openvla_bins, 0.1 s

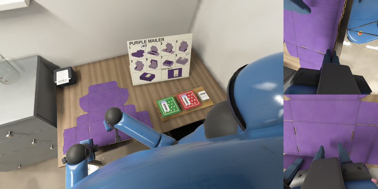R -157 184 781, -16 41 89, 88 -35 33, 46. L -261 290 737, -6 28 96, 24 94 -26, 7. Base. Camera 1598, 0 -50 -86

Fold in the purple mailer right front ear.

146 124 119 134 117 125 124 128 128 128 128 128 128 0 128 128 128
